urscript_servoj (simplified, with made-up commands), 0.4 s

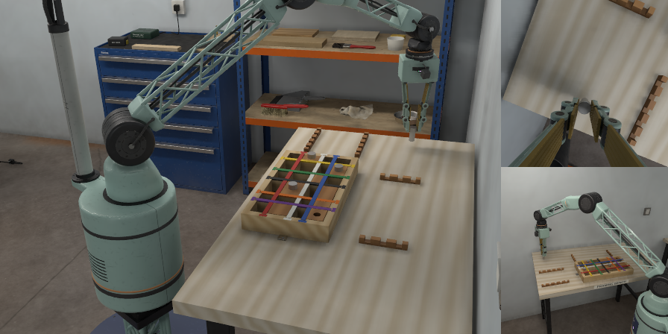R joints 27 50 65 0 64 113, 900 -436 931, 0 0 -100, -65 76 0, 25. Torso joints 21. Base. Camera -787 -1360 1682, 62 65 -44, 71 -71 -4
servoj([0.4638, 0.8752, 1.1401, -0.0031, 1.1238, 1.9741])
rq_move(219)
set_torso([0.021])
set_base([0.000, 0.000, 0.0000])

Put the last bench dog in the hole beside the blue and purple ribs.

servoj([0.5002, 0.7605, 1.2400, -0.0026, 1.1433, 1.9376])
rq_move(255)
set_base([0.000, 0.000, -0.0003])
